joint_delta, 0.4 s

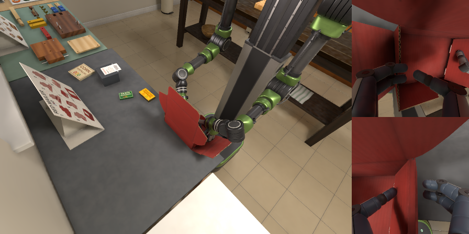R joints -3 -11 92 57 -58 53, 507 -109 35, 61 12 -78, 8 -99 -9, 46, tips 0 -33 130, 12 30 131, -12 30 131. L joints 2 0 89 59 -90 83, 471 95 67, 7 -33 -94, -6 -94 33, 10, tips 0 14 129, 12 -13 131, -12 -13 130. Torso joints 770. Base. Camera 944 340 864, -44 -41 -80, -76 65 8

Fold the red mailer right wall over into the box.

R452491495406574524497t500503499i500499500m500500500 L502503483505501494507t500500500i500488507m500499500 B500500500
